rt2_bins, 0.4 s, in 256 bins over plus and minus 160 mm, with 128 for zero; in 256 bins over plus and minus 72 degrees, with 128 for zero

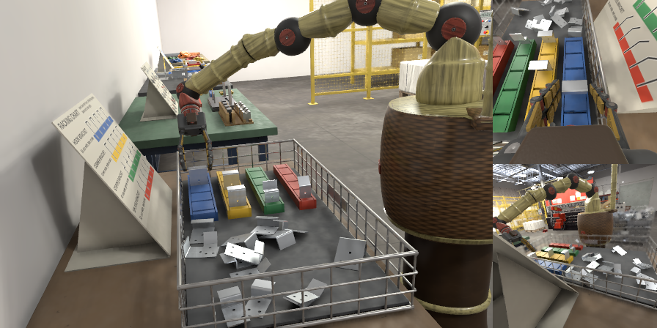R 756 50 101, -29 64 -71, 91 41 0, 66. Base. Camera 264 1210 500, 26 -91 -31, -97 -25 -6

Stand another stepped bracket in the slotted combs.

0 117 167 176 120 145 110 146 128 128 128
